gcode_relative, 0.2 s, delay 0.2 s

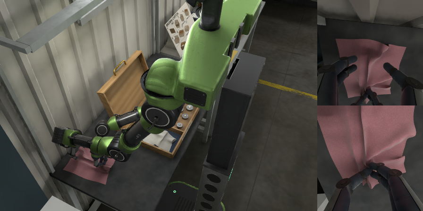R 466 190 37, 0 0 -100, 0 -100 0, 0, tips 0 -5 145, 12 5 147, -12 6 147. L 602 193 67, 0 0 -100, 0 -100 0, 60, tips 0 39 146, 12 -37 147, -12 -38 147. Base. Camera -180 788 1357, 31 -62 -73, -89 -45 0

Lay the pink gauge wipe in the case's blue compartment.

T1 G91 G1 X-2.5 Y-0.1 Z10.0 A0.3 B-0.6 C0.0 S0.0
T2 G91 G1 X0.0 Y0.0 Z0.0 A0.0 B0.0 C0.0 S60.1
